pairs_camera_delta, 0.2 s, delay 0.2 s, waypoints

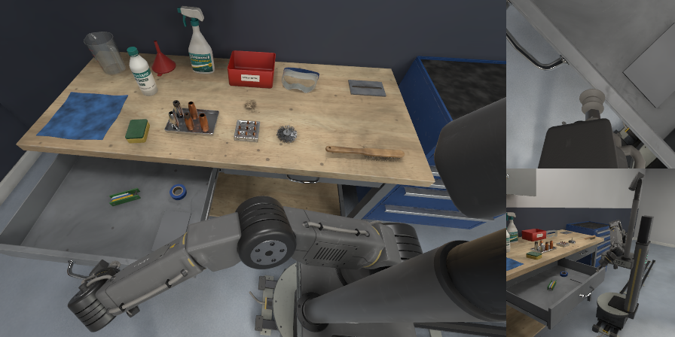R -376 264 626, -39 3 92, 61 -74 28, 40. Base. Camera 810, 0 -56 -83

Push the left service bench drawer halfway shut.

position x=-11 y=+46 z=+40 rotation rx=+9.6 ry=-6.3 rz=+2.8 | base forward=+0 left=+0 turn_left=+0.0
